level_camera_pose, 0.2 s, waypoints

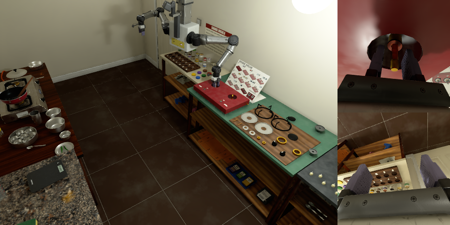R -341 1027 2824, 0 100 0, -42 0 91, 94. L 486 1313 2067, 8 99 -12, 84 0 54, 36. Base. Camera 2165, -1 63 78, 100 1 0
R415757956500600500458500591094 L622828767508599488584500554036 B500500500

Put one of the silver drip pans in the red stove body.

L622821766507599489584500554036 B500501500
